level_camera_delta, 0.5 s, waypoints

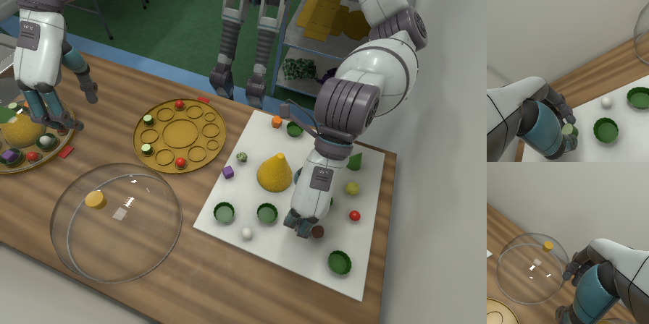R -315 387 341, 0 100 0, -27 0 -96, 48, tips 21 24 153, 34 92 155, 9 92 154. L 133 529 179, 0 100 0, 23 0 97, 17, tips 22 -40 153, 34 -77 154, 9 -77 155. Base. Camera 624, 2 87 50, 100 -3 0

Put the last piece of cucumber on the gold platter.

R500500500500500500501t500500500i500500499m500500500 L381504594500528500486t501489497i499505499m500506498 B500500500
